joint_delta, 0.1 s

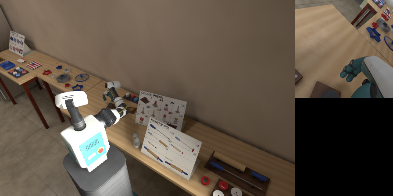R joints 33 42 67 58 -75 -37, 535 -507 95, 0 1 -100, 93 37 0, 61, tips 15 9 124, 24 85 125, 6 85 125, -10 40 66, -21 39 59. Torso joints 441. Base. Camera -870 242 1380, 57 -51 -64, -70 -71 -6

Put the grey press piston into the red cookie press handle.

R508488463492519469499t500500500i500500500m500500500r500500500l500500499 B500500500
